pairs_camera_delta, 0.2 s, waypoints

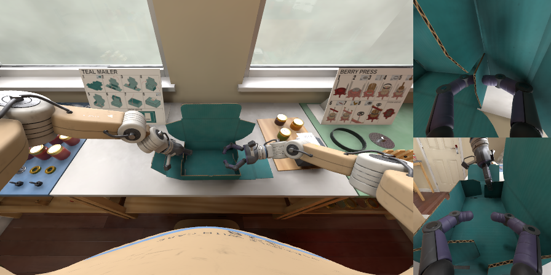R 70 87 607, -97 15 17, -1 -77 64, 29, tips 0 -23 130, 0 22 131. L -103 80 657, 32 30 90, -94 6 32, 0, tips 0 8 126, 0 -8 131. Base. Head 0 52. Camera 1403, 0 -62 -79

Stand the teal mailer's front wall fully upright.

R: position x=-4 y=+8 z=+9 rotation rx=+1.3 ry=-0.1 rz=+0.1 grip=+1 thumb thumb_x=+0 thumb_y=+0 thumb_z=-1 index index_x=+0 index_y=+0 index_z=+0 | L: position x=-2 y=+4 z=+3 rotation rx=-0.5 ry=+0.1 rz=+0.3 thumb thumb_x=+0 thumb_y=-9 thumb_z=-3 index index_x=+0 index_y=+22 index_z=-15 | base forward=+0 left=+0 turn_left=+0.0 | head pan=+0.2 tilt=-0.1
